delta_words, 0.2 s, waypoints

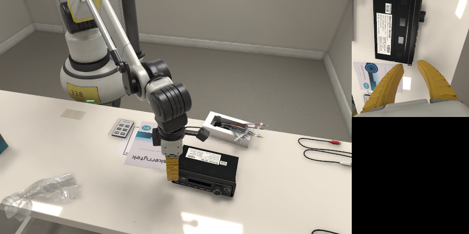R -12 626 461, 0 100 5, 3 5 -100, 40. Camera 694, 0 68 74, 100 0 0

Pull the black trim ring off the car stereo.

R left 9 down 22 away 2 tipnear 3 ccw 4 close 1
